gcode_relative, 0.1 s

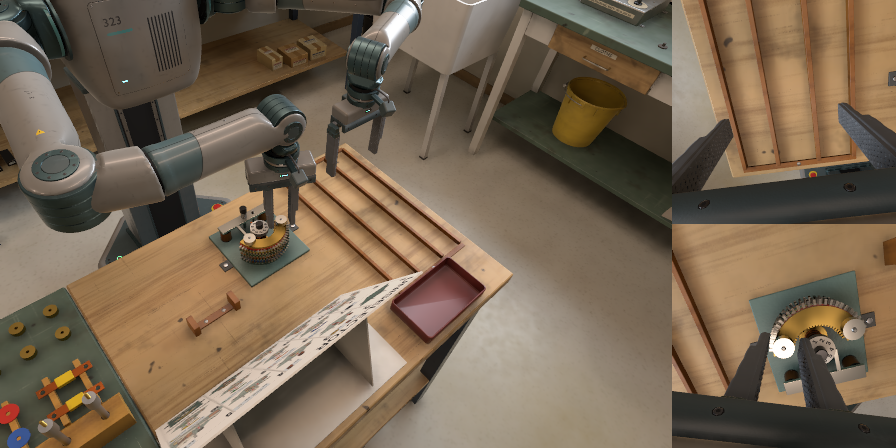R 554 42 87, 0 0 -100, -40 -92 0, 35. L 520 282 112, 0 0 -100, 0 -100 0, 128. Base. Camera 1067 -339 821, -44 48 -76, 66 75 9

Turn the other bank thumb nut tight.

T1 G91 G1 X0.2 Y0.3 Z-0.2 A0.0 B0.0 C12.0 S34.9
